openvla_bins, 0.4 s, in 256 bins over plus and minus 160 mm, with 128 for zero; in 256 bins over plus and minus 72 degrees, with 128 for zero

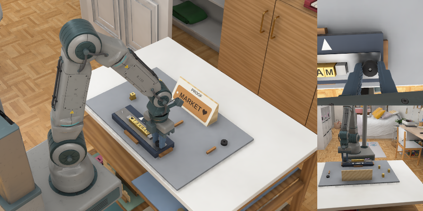R 1 130 1618, 0 75 66, 66 50 -56, 24. Camera 1218, 0 -75 -66

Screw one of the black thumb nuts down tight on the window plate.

128 128 128 128 138 137 0
